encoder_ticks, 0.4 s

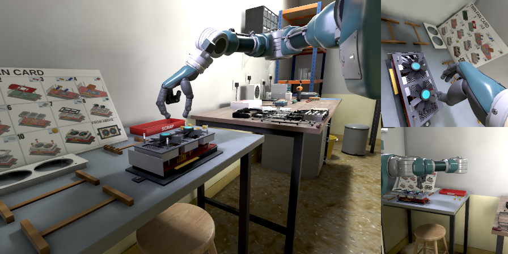R joints 89 59 -92 126 63 -60 45, 478 -95 122, 0 1 -100, 87 49 0, 34, tips 14 22 124, 24 72 125, 6 72 125, -10 40 65, -21 39 59. Torso joints 594. Base. Camera 159 406 213, 47 -86 -22, -88 -48 -3
3060,2716,998,3481,2761,1371,2563,34,14,22,124,24,72,125,6,72,125,-10,40,65,-21,39,59,594,0,0,2048

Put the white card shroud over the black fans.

3061,2718,1000,3489,2758,1367,2568,34,15,23,124,24,72,125,6,72,125,-10,40,66,-21,39,59,594,61,-9,2049
